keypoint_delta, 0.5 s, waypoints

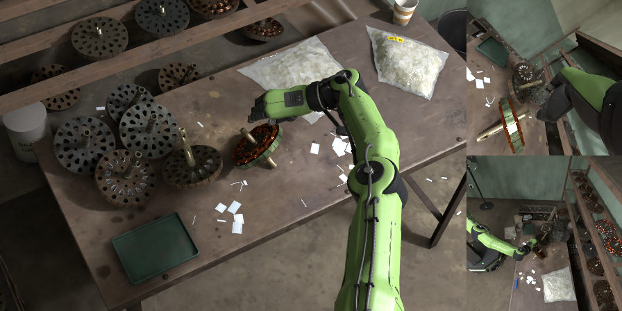R 105 1271 1000, -41 86 30, -91 -35 -23, 21, tips 15 22 124, 15 72 125, 6 43 74, -10 40 66. Camera 1447, 3 82 58, 100 -3 0

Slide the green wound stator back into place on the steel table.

R489492525513515456504508484t500500500i500500500m500500500r500500500
